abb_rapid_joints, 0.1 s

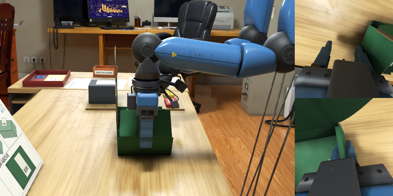R joints -18 -1 83 -13 -50 23, 526 -107 26, 56 1 -83, 2 -100 0, 14. L joints -3 9 88 0 -97 4, 493 196 82, 1 0 -100, 2 -100 0, 59. Torso joints 791. Base. Camera 542 1072 421, -6 -96 -26, -100 5 2
T_ROB_R: MoveAbsJ [-18.2,-1.0,82.8,-12.6,-49.7,22.7], vmax, fine, tool0;
T_ROB_R: g_MoveTo 13.7;
T_ROB_L: MoveAbsJ [-2.8,9.3,87.6,0.1,-96.7,4.1], vmax, fine, tool0;
T_ROB_L: g_MoveTo 58.9;
Set_torso [790.8];
Set_base [0.0,0.0,0.0];

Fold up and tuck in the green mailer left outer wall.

T_ROB_R: MoveAbsJ [-18.3,-1.1,81.1,-13.4,-47.1,23.7], vmax, fine, tool0;
T_ROB_R: g_MoveTo 11.2;
T_ROB_L: MoveAbsJ [-5.1,9.7,87.9,0.2,-97.5,6.4], vmax, fine, tool0;
T_ROB_L: g_MoveTo 59.5;
Set_torso [789.7];
